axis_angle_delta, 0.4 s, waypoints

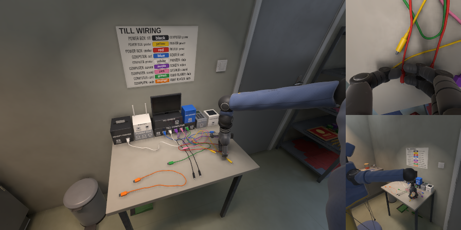R 656 -533 805, -7 -11 -99, 89 -45 -1, 4, tips 0 -16 159, 15 9 160, -15 12 160. Base. Head -17 32. Camera 141 -34 1501, 81 -24 -54, -29 -96 0

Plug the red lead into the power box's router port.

position: 0.0 0.1 -0.1; rotation: 0.93 -0.37 0.02 0.4; gripper: 0.0; thumb: 0.0 0.3 -0.1; index: 0.0 -0.3 -0.1; middle: 0.0 -0.1 0.0
base: 0.0 0.0 0.0
